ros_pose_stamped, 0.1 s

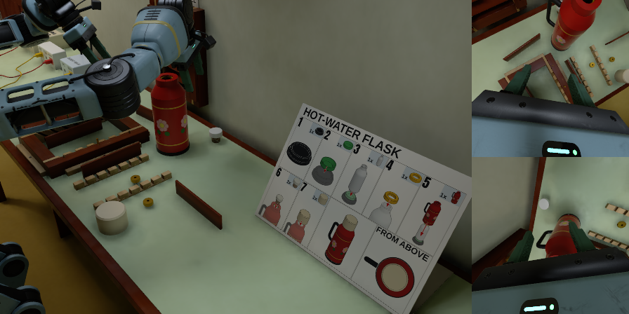R 673 -159 242, 25 10 -96, -77 -58 -26, 67. L 493 56 265, 42 -28 -86, -55 -83 0, 70. Base. Camera 121 -1189 740, 47 70 -54, 83 -56 0
right_pose: {position: {x: 0.6730, y: -0.1585, z: 0.2423}, orientation: {x: -0.884, y: 0.447, z: -0.090, w: 0.101}}
right_gripper: {position: 0.0666}
left_pose: {position: {x: 0.4934, y: 0.0559, z: 0.2645}, orientation: {x: 0.923, y: -0.279, z: 0.253, w: 0.077}}
left_gripper: {position: 0.0697}
base: {forward: 0.0000, left: 0.0000, turn_left: 0.000}

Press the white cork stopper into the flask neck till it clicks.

right_pose: {position: {x: 0.6923, y: -0.1740, z: 0.2237}, orientation: {x: -0.950, y: 0.252, z: -0.136, w: 0.124}}
right_gripper: {position: 0.0632}
left_pose: {position: {x: 0.4935, y: 0.0559, z: 0.2643}, orientation: {x: 0.923, y: -0.279, z: 0.253, w: 0.077}}
base: {forward: 0.0001, left: 0.0000, turn_left: 0.000}
